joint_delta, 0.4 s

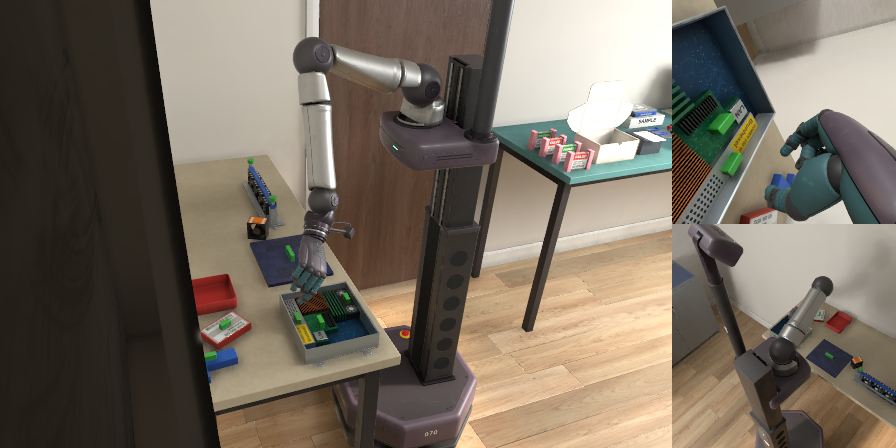R joints -12 73 25 99 -21 -28 -73, 489 346 962, 56 6 -83, -10 99 0, 22, tips 15 21 124, 15 73 125, 6 43 74, -10 40 66, -21 39 59. Torso joints 940. Base. Camera 728 1423 1801, -25 -83 -50, -96 27 3

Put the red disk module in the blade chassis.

R498500499499502499499499t500500500i500500500m500500500r500500500l500500500 B498519500
